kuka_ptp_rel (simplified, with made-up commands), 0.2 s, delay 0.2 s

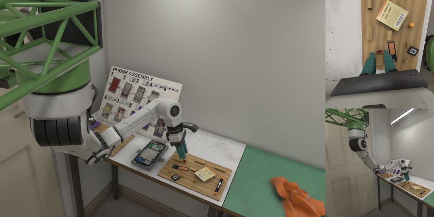R joints -25 38 56 86 -48 -94 -128, 810 -219 857, 3 -34 -94, -100 -1 -3, 26. Torso joints 464. Base. Camera -99 -337 1597, 84 21 -50, 27 -96 6

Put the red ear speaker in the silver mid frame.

PTP_REL {A1 0.13, A2 0.09, A3 0.02, A4 -0.17, A5 0.04, A6 -0.05, A7 -0.07}
